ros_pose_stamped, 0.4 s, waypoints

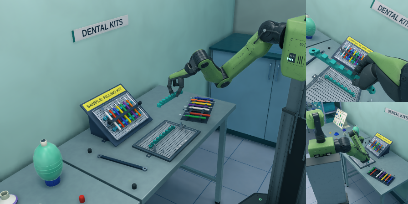R 480 -386 270, 14 -1 -99, 40 -92 7, 7, tips 15 35 124, 23 57 125, 6 57 125, -10 38 59. Base. Camera 1336 679 917, -50 -74 -45, -82 58 -4
pose: {position: {x: 0.4803, y: -0.3863, z: 0.2701}, orientation: {x: 0.976, y: 0.205, z: 0.065, w: 0.021}}
gripper: {position: 0.0069}
thumb: {thumb_x: 0.0150, thumb_y: 0.0347, thumb_z: 0.1241}
index: {index_x: 0.0230, index_y: 0.0567, index_z: 0.1253}
middle: {middle_x: 0.0059, middle_y: 0.0566, middle_z: 0.1250}
ring: {ring_x: -0.0098, ring_y: 0.0379, ring_z: 0.0590}
base: {forward: 0.0000, left: 0.0000, turn_left: 0.000}

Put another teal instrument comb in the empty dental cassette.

pose: {position: {x: 0.4661, y: -0.3835, z: 0.1154}, orientation: {x: 0.982, y: 0.181, z: 0.017, w: -0.053}}
gripper: {position: 0.0000}
thumb: {thumb_x: 0.0182, thumb_y: 0.0590, thumb_z: 0.1144}
index: {index_x: 0.0210, index_y: 0.0445, index_z: 0.1204}
middle: {middle_x: 0.0053, middle_y: 0.0448, middle_z: 0.1190}
ring: {ring_x: -0.0099, ring_y: 0.0378, ring_z: 0.0590}
